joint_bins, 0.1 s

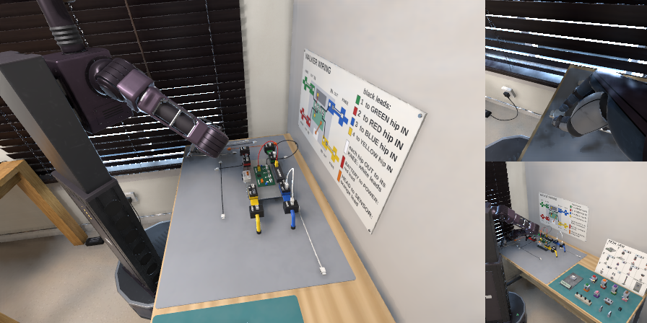R joints 23 51 -67 104 89 -33 -4, 304 -64 39, -47 44 -76, 75 66 -9, 2, tips 13 29 105, 13 49 106, 6 37 53, -8 34 48, -18 34 43. Torso joints 714. Base. Camera -259 -829 646, 64 49 -60, 56 -82 -8

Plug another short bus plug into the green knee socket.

131 134 125 139 119 118 146 0 128 129 127 128 127 127 128 128 128 128 128 128 128 128 128 128 128 128 128
